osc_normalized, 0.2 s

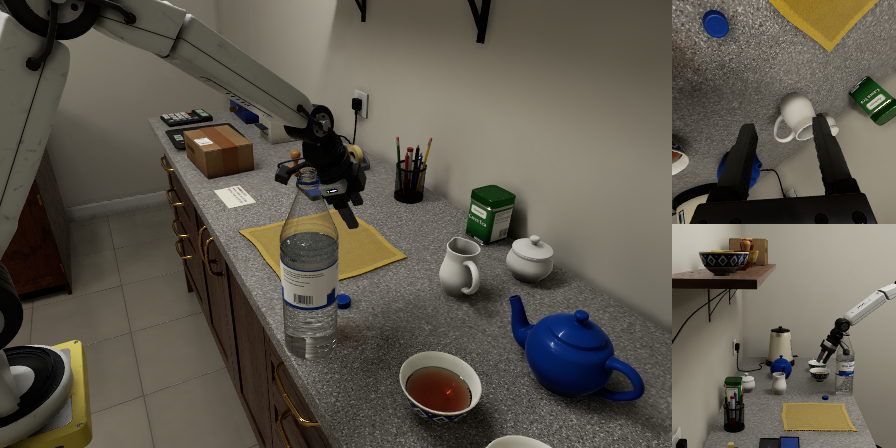R 630 106 191, 46 5 -88, 58 74 35, 44. Camera 267 -505 553, 41 77 -48, 88 -47 1

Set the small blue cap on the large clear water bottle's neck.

[-0.018, 0.021, -0.331, -0.195, 0.265, 0.317, -0.30]
